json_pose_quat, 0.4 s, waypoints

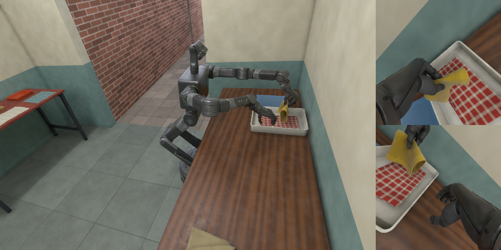R 553 -197 141, 8 5 -100, 99 14 9, 53, tips 15 13 124, 21 81 126, 4 81 125, -13 81 121, -28 83 109. L 692 10 155, -21 -1 -98, -97 10 21, 7, tips 15 -32 126, 22 -52 126, 4 -54 126, -12 -52 121, -27 -49 110. Base. Camera 502 -1388 986, -33 75 -58, 94 31 -13
{"right": {"position": [0.553, -0.197, 0.141], "rotation": [0.014, 0.655, 0.754, 0.047], "gripper": 0.053, "thumb": [0.015, 0.013, 0.124], "index": [0.021, 0.081, 0.126], "middle": [0.004, 0.081, 0.125], "ring": [-0.013, 0.081, 0.121], "little": [-0.028, 0.083, 0.109]}, "left": {"position": [0.692, 0.010, 0.155], "rotation": [0.082, 0.667, -0.738, -0.066], "gripper": 0.007, "thumb": [0.015, -0.032, 0.126], "index": [0.022, -0.052, 0.126], "middle": [0.004, -0.054, 0.126], "ring": [-0.012, -0.052, 0.121], "little": [-0.027, -0.049, 0.110]}, "base": [0.000, 0.000, 0.000]}

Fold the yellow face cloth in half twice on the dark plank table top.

{"right": {"middle": [0.004, 0.080, 0.125], "ring": [-0.013, 0.080, 0.121], "little": [-0.027, 0.083, 0.109]}, "left": {"position": [0.692, 0.010, 0.151], "rotation": [0.085, 0.666, -0.739, -0.057], "gripper": 0.000, "thumb": [0.016, -0.048, 0.122], "index": [0.021, -0.044, 0.124], "middle": [0.005, -0.050, 0.124], "little": [-0.027, -0.049, 0.109]}, "base": [0.001, 0.000, 0.000]}
